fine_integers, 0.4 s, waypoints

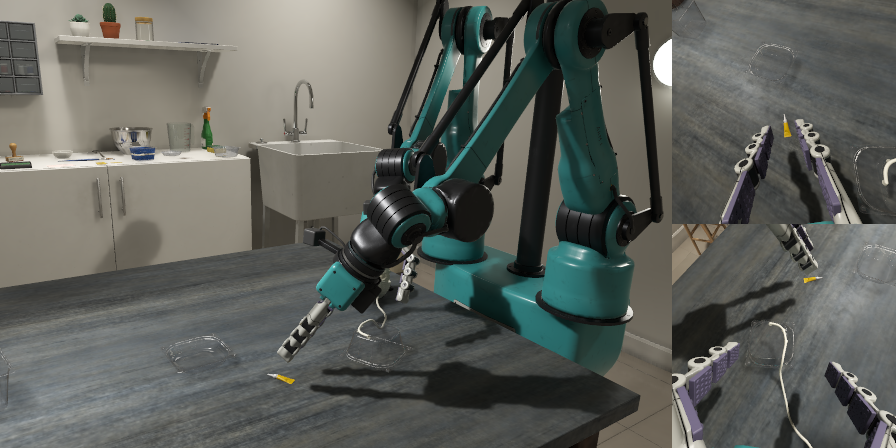R 419 19 80, 41 30 -86, 34 -92 -16, 116. L 601 84 71, 35 -45 -82, -79 -61 0, 35. Camera 935 722 446, -51 -82 -26, -85 52 2
41948,1917,8002,-27777,-4374,-6908,11600,60051,8423,7077,24918,-12208,7784,3458

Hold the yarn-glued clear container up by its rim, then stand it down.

41292,5114,6974,-27915,-6896,-8425,11600,60057,8377,7071,24906,-12211,7787,3458
